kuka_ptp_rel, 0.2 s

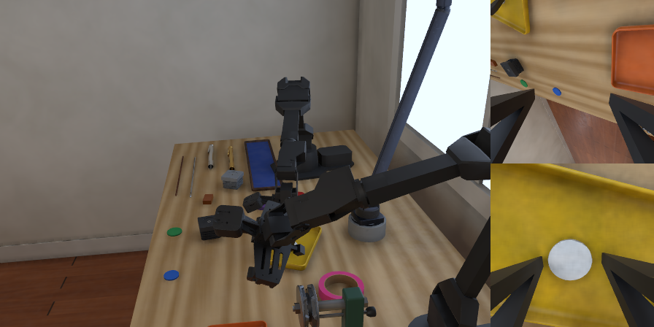R joints 71 38 72 0 69 86, 223 17 17, 0 0 -100, 26 97 0, 52. L joints 12 -18 126 39 53 -21, 356 302 178, 26 -57 -78, 33 81 -48, 66. Camera 456 1008 689, -12 -91 -40, -99 16 -6

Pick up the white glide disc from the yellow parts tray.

R: PTP_REL {A1 0.00, A2 0.10, A3 0.12, A4 -0.01, A5 -0.29, A6 0.00}
